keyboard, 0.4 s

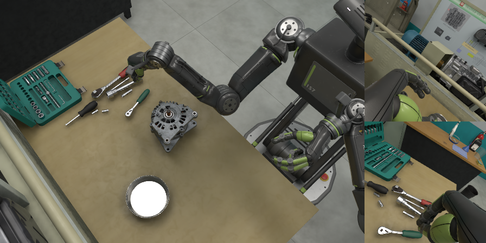R -171 1033 733, -11 99 -12, -63 2 78, 0, tips 15 44 123, 23 50 126, 8 50 125, -10 40 64, -21 39 57. L 244 850 370, -94 34 8, 9 1 100, 38, tips 15 -20 124, 24 -73 125, 7 -73 125, -10 -40 66, -21 -39 60. Camera 1968, -1 88 47, 100 1 0

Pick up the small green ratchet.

R> a4 f62 w12 i5 q9 l1 z38 thumb -3 -48 12 index 4 35 6 middle 0 33 8 ring 0 0 3 little 0 0 3
